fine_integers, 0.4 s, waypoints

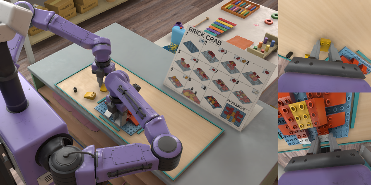R 391 -59 34, 0 0 -100, 11 -99 0, 30. L 476 160 29, 0 0 -100, 52 -85 0, 30. Base. Camera -111 -772 1004, 47 55 -68, 76 -65 0
39124,-5926,3393,31358,1742,-9,3032,47612,16003,2876,30225,8552,-49,3031,0,0,0

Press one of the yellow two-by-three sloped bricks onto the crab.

39135,-5925,3282,31381,1747,-7,4532,47754,16019,2777,30212,8554,20,0,-2,0,1
